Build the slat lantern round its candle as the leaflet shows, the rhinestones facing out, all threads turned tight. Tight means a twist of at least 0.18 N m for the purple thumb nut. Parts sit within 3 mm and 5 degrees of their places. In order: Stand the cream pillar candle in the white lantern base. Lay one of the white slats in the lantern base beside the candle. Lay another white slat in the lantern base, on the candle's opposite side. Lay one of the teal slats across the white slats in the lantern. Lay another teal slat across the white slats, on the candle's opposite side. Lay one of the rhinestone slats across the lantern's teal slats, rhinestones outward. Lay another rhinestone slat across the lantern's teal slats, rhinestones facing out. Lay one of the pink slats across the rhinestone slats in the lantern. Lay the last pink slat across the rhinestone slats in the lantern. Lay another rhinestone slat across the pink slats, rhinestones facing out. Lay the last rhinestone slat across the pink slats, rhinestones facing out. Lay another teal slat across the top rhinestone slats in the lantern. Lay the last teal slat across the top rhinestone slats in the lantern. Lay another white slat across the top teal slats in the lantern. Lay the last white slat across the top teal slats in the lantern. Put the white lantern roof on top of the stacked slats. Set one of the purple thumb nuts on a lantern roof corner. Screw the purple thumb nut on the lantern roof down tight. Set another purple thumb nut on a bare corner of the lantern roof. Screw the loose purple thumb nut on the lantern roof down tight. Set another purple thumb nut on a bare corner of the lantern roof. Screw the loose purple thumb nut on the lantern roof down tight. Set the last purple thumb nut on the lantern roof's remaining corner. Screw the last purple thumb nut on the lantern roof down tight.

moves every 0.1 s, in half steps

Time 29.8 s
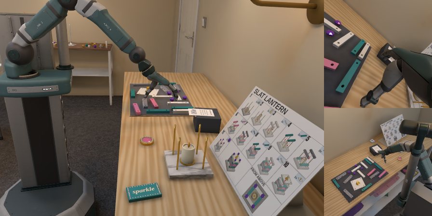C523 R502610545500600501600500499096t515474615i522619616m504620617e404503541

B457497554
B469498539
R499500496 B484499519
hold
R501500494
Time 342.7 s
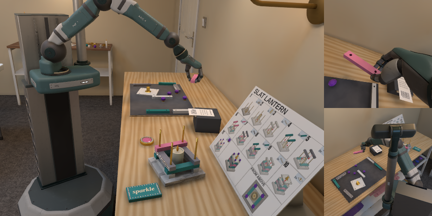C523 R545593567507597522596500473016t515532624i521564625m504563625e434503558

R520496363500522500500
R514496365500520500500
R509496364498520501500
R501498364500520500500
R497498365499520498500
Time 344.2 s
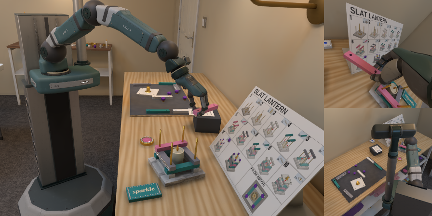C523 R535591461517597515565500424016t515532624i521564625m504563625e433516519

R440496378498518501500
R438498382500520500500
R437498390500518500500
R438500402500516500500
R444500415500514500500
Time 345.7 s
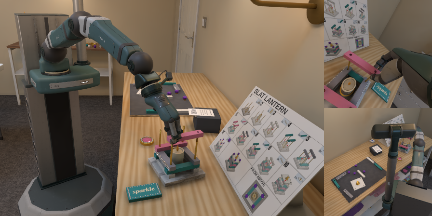C523 R511595420520597511545501411016t515532624i521564625m504563625e426525501

R500502500
hold
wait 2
R500502500
R500504500502502499500
R500508500
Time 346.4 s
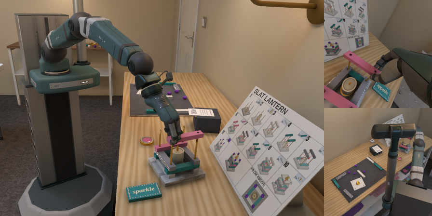C523 R511596420520597512544502410016t515532624i521564625m504563625e426526501

R500510500
R500512500
R500512500
R498508501
hold
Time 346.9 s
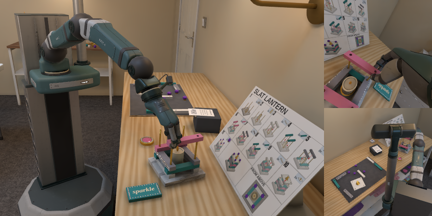C523 R511599420520597512543502410016t515532624i521564625m504563625e426527501

hold
hold
R502510499
R502522499
R500528500
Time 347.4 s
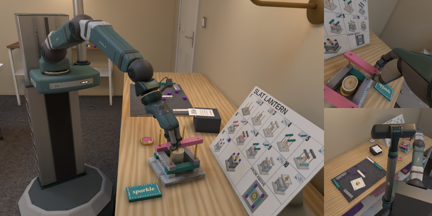C523 R512602420520597512543502410016t515532624i521564625m504563625e426528500

R500528500
R500528500
R500526500
R500514500
hold
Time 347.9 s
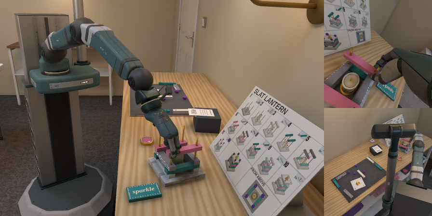C523 R512608420520597512543502410016t515532624i521564625m504563625e427531500

hold
R498512501
R497524500
R499530498
R500528500
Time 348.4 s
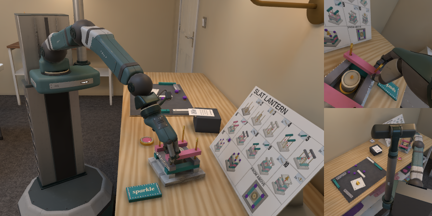C523 R511613420520597512543502410016t515532624i521564625m504563625e428533499

R500526500
R500524500
R500514500
hold
Rt503518494
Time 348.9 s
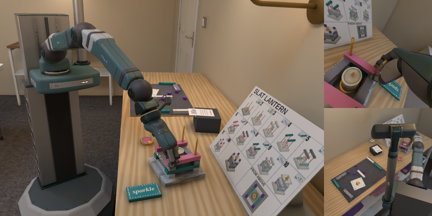C523 R511616420520597512543502410016t516532624i521564625m504563625e428535498

hold
Rt502514496i499492498m500494498
Rt500505499i500497500m500498500
Rt499499500i500501500m500501500
Rt500497500i500503500m500503500
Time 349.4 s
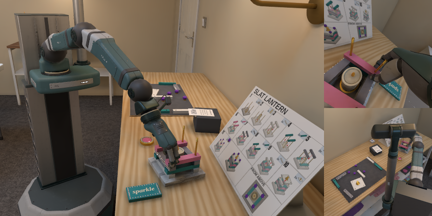C523 R511616420520597512543502410019t516530625i521565625m504564626e428535498

Rt500495500i500505500m500505500
Rt500491500i500509500m500508500
Rt499493500i500505500m500506500
Ri500502500
hold
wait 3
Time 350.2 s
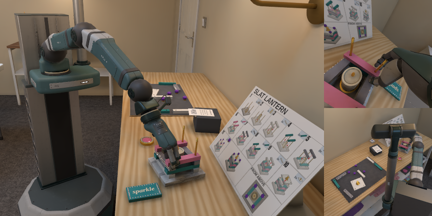C523 R511616420520597512543502410035t515522625i521572625m504572626e428535498

R500472500
R500442500
R498416501
R498408511501498502500
R500424544501494502500
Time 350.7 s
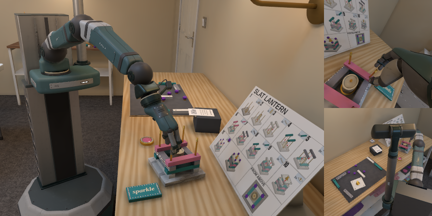C523 R511601421520597512544502410035t515521625i521572625m504572626e426527501

R499456582500490500500
R499494606500488500500
R499526616500488500500
R501542619501486502500
R503542621501484502500
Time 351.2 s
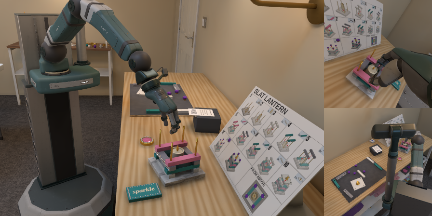C523 R511600448519597514553502415035t515521625i521572625m504572626e423509514

R501538615501486502500
R499536606501486502500
R502532592500488500500
R503526576500490500500
R501516546501494502500
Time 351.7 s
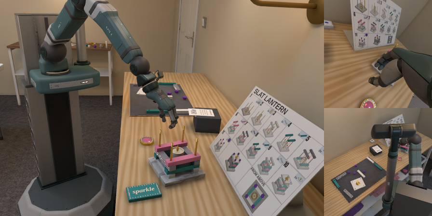C523 R511609474517597516563502422035t515521625i521572625m504572626e424503524

hold
R502500503
R501500502500500500500
R501500502
hold
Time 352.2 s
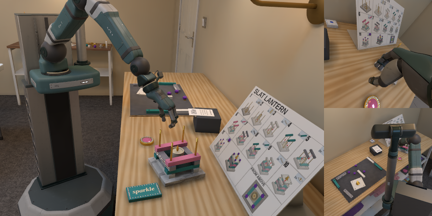C523 R511610476516597516564502423035t515521625i521572625m504572626e424502524

B493500494
B481500483
B468501470
R496494501 B457502459
B448502451
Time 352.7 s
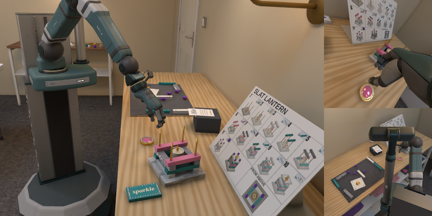C523 R496610474517597515557502418035t515521625i521572625m504572626e413502530

B441503446
R498500501 B437503442
R497500500 B437503441
B440503444
B445503448
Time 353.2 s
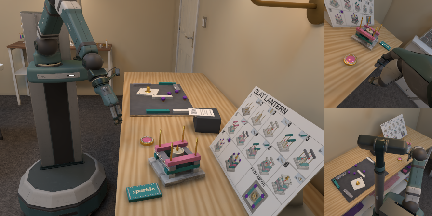C523 R456610477520597511539502408035t515521625i521572625m504572626e387502549

B453502456
R502500499 B464502467
B476501478
B489501491
R503502500
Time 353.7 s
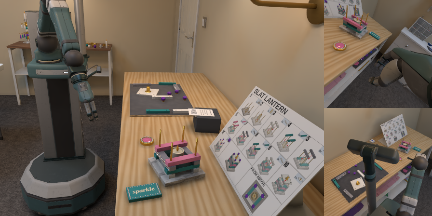C523 R436610483521597508528502404035t515521625i521572625m504572626e376503561

hold
hold
hold
hold
hold
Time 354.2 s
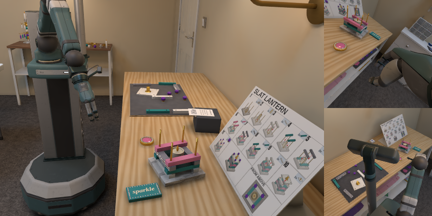C523 R437610483521597509528502404035t515521625i521572625m504572626e376502561

R509478506500498500500 B500500500
R525458514500494500500
R554466531498486501500
R582486547498480501500
R601502563500476503500
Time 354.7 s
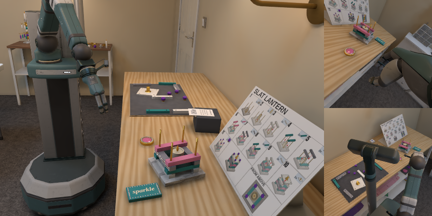C523 R448604489520598510537502407035t515521625i521572625m504572626e379501565

R610506572498472504500
R608510580497472502500
R608510585498472501500
R604508591498474501500
R597510595498474501500
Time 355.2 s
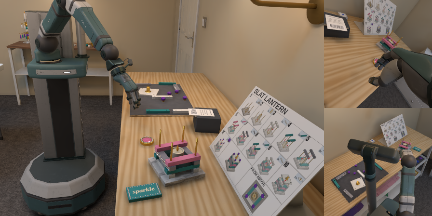C523 R476606510514598512560502420035t515521625i521572625m504572626e392506571

R592510599498474501500
R589510601496472501500
R585508606496472501500
R581510610498474501500
R576510613498474501500
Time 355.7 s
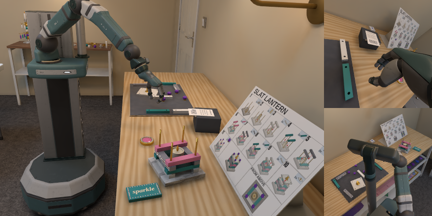C523 R497608534509599512576501435035t515521625i521572625m504572626e403511580

R572510615497474500500
R567508619497474500500
R561508621497476500500
R557508624497476500500
R551510626498474501500
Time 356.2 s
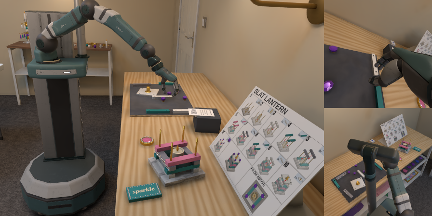C523 R516611568505599511591500458035t515521625i521572625m504572626e411516592

R544508628498474501500
R540508629497476500500
R537508631497476500500
R531510633497476500500
R525510635497476500500
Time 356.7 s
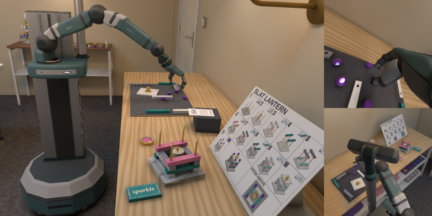C523 R527614603502600509598500480035t515521625i521572625m504572626e418522606

R520508635497476500500
R515508634497476500500
R509508633497476500500
R504508627497478500500
R501506619499480498500
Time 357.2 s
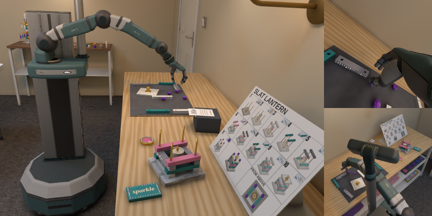C523 R530616638500600506600500503035t515521625i521572625m504572626e421529621

R495508604499482498500
R494510588499484498500
R495520562499490498500
R498524538500494500500
R498518518
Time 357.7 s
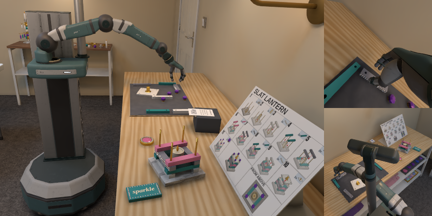C523 R529621658500600505599499515035t515521625i521572625m504572626e421535629

R500504507
hold
hold
R498524501
R498544501
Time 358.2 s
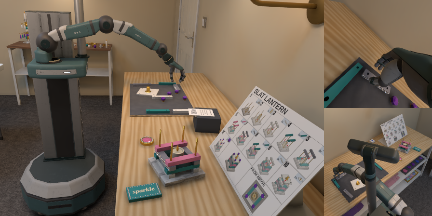C523 R529623659500600505599499515035t515521625i521572625m504572626e422537630

R500546500
R499536498
R499518498
hold
hold
Rt500507500i500495500m500495500
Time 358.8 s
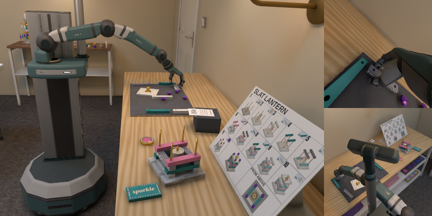C523 R529631659500600505599499515035t515521625i521572625m504572625e423542630

hold
Rt500507500i500495500m500495500
Rt500506500i500495500m500495500
Rt500505500i500495500m500495500
Rt500506500i500495500m500495500
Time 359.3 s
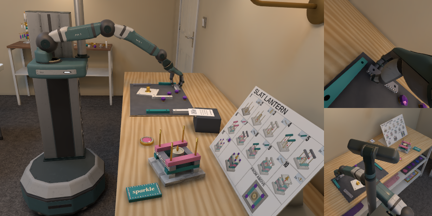C523 R529631659500600505599499515020t515530625i521564626m504565626e423542630

Rt500503499i500499500m500499500
Rt501509497i499496499m500498499
Rt501516495i499491497m500496498
Rt502520493i499488496m500494497
hold
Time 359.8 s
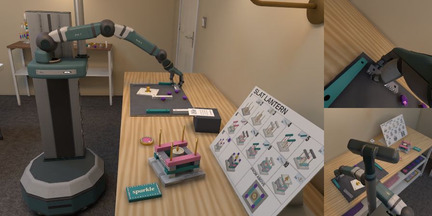C523 R529631659500600505599499515017t515532624i521563625m504564625e423542630

Ri500487496m500493498
hold
hold
R492474496
R482448488
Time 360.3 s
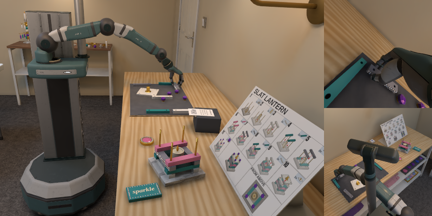C523 R528627658500600505599499515016t515532624i522563626m504564626e423539630

R456438470499502498500
R432442450500506500500
R413444437500508500500
R404444431500508500500
R402446428498508501500
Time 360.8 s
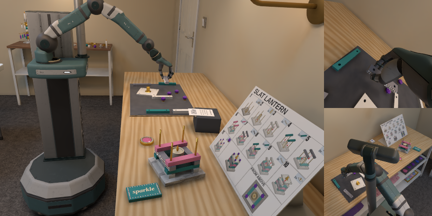C523 R508612643502600505600498509016t515532624i522563626m504564626e410511623

R401448426500510503500
R401448426500512503500
R399448427500512503500
R401448426500512503500
R401448426500512503500
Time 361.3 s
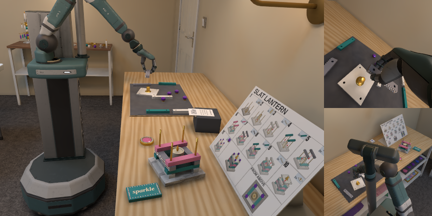C523 R481598624502600505600498499016t515532624i522563626m504564626e387490615

R406450430500514503500
R414454434498514501500
R425460440498512501500
R438468451500512503500
R464480469
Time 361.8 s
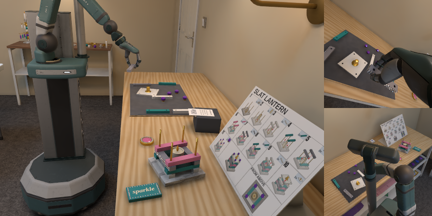C523 R461588609502600505599498487016t515532624i522563626m504564626e364480611

hold
hold
hold
hold
hold
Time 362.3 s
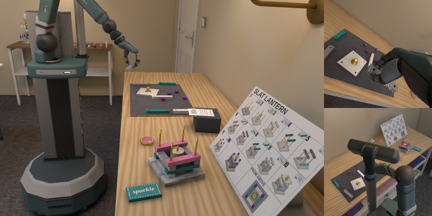C523 R460587609502600505599499487016t515532624i522563626m504564626e362479610

B503500500
B513500499
B528500498
Rt501518495m501493497 B542500497
B551500495
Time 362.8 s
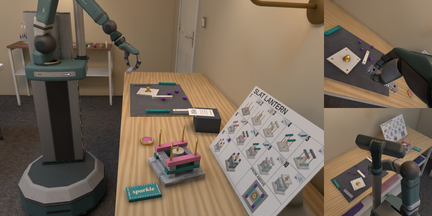C523 R463587595502600505599499487017t515531625i522563625m504564626e364479600

B557500495
B560500495
B558500495
B552499495
B542500496
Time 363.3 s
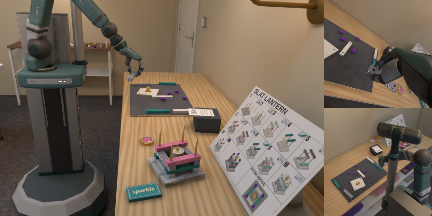C523 R469587563502600505599499485017t515531625i522563625m505564625e370479569

B530500499
B515500500
B506500500
B506500501
B513500501
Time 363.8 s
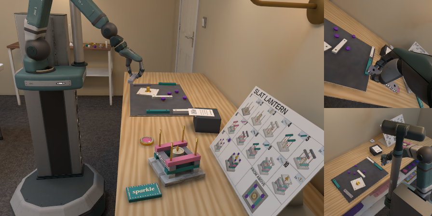C523 R470587556502600505599499485017t515531625i522563625m505564625e372479560

Rt502519493 B521500500
B528500500
B534500500
B540500500
B546500499
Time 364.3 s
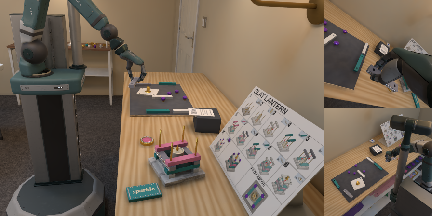C523 R473587538502600505599499485016t515531624i522563625m505564625e375479545

B552500499
B556500499
B560500499
B564500499
B567500500
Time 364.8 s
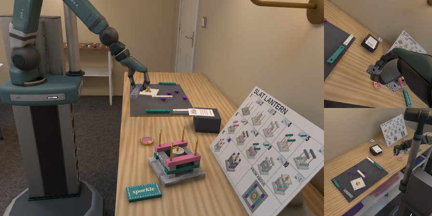C523 R479587506502600505599499484016t515531624i522563625m505564625e380479514

B569500500
B571500500
B572500499
B573500499
B573500499
